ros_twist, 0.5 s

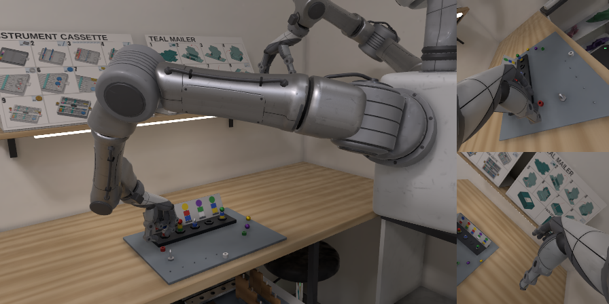R 544 -139 452, 0 0 -100, 100 0 0, 104, tips 9 -10 133, 25 112 135, 7 113 135, -11 113 131. L 617 281 47, 0 -2 -100, 0 100 -2, 11, tips 16 -31 122, 18 -70 124, 7 -47 80, -11 -44 71. Base. Camera -158 824 497, 67 -70 -23, -73 -69 -2

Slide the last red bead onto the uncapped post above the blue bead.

right_twist: {linear: {x: 0.000, y: 0.000, z: 0.000}, angular: {x: 0.00, y: 0.00, z: 0.00}}
right_gripper: {position: 0.104}
right_thumb: {thumb_x: 0.000, thumb_y: 0.000, thumb_z: 0.000}
right_index: {index_x: 0.000, index_y: 0.000, index_z: 0.000}
right_middle: {middle_x: 0.000, middle_y: 0.000, middle_z: 0.000}
right_ring: {ring_x: 0.000, ring_y: 0.000, ring_z: 0.000}
left_twist: {linear: {x: 0.001, y: 0.000, z: -0.061}, angular: {x: 0.00, y: 0.00, z: 0.00}}
left_gripper: {position: 0.011}
left_thumb: {thumb_x: 0.000, thumb_y: 0.000, thumb_z: 0.000}
left_index: {index_x: 0.000, index_y: 0.000, index_z: 0.000}
left_middle: {middle_x: 0.000, middle_y: 0.000, middle_z: 0.000}
left_ring: {ring_x: 0.000, ring_y: 0.000, ring_z: 0.000}
cmd_vel: {linear: {x: 0.000, y: 0.000}, angular: {z: 0.000}}
